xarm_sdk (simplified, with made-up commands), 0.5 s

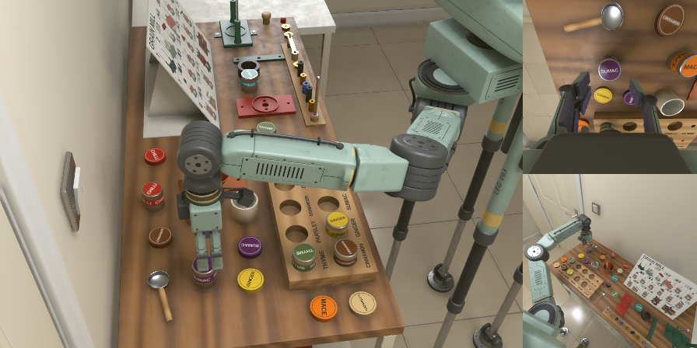R 811 118 953, 0 -1 -100, -26 -97 1, 64. Base. Camera 999 794 1817, -29 -66 -70, -92 39 1
arm.set_servo_cartesian([810.6, 117.7, 953.2, 179.4, 0.0, -15.0])
arm.set_gripper_position(455)
base.move(0.0, 0.0, 0.0)

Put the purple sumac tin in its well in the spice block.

arm.set_servo_cartesian([821.9, 115.4, 936.3, 179.7, -0.5, -15.0])
